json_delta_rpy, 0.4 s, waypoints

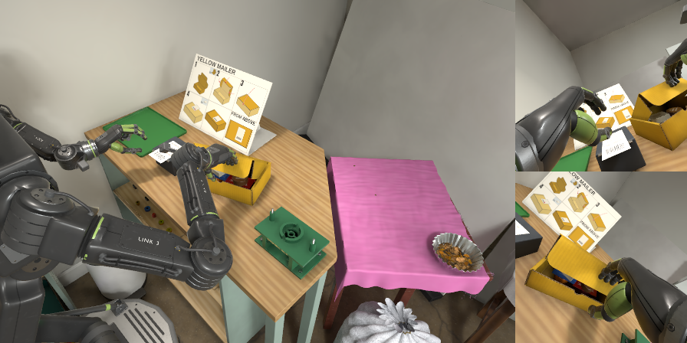R 535 -113 151, 25 7 -97, 93 25 26, 56, tips 15 11 125, 21 82 125, 4 83 125, -12 83 122, -28 86 109. L 425 163 171, 77 -32 -55, -59 -3 -81, 32, tips 15 -23 125, 23 -71 125, 6 -70 125, -10 -40 67, -21 -39 60. Base. Camera 20 -778 883, 54 52 -67, 69 -72 0

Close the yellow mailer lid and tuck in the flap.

{"right": {"position": {"x": 0.0, "y": 0.0, "z": -2.0}, "rotation": {"roll": -1.0, "pitch": 2.6, "yaw": 0.0}, "grip": 0.60, "thumb": {"thumb_x": 0.1, "thumb_y": 0.1, "thumb_z": 0.0}, "index": {"index_x": 0.1, "index_y": 1.6, "index_z": 0.1}, "middle": {"middle_x": 0.0, "middle_y": 0.8, "middle_z": 0.6}, "ring": {"ring_x": 0.0, "ring_y": 0.7, "ring_z": 0.1}, "little": {"little_x": -0.5, "little_y": -0.3, "little_z": -0.3}}, "left": {"position": {"x": 0.0, "y": 0.0, "z": 0.2}, "rotation": {"roll": -0.1, "pitch": 0.0, "yaw": 0.0}, "grip": 0.33, "thumb": {"thumb_x": 0.2, "thumb_y": 0.0, "thumb_z": 0.0}, "index": {"index_x": 0.0, "index_y": -0.2, "index_z": 0.0}, "middle": {"middle_x": 0.0, "middle_y": 0.2, "middle_z": -0.7}, "ring": {"ring_x": 0.1, "ring_y": 0.1, "ring_z": -0.9}, "little": {"little_x": -0.1, "little_y": 0.0, "little_z": -0.8}}, "base": {"forward": 0.2, "left": 0.3, "turn_left": 0.0}}
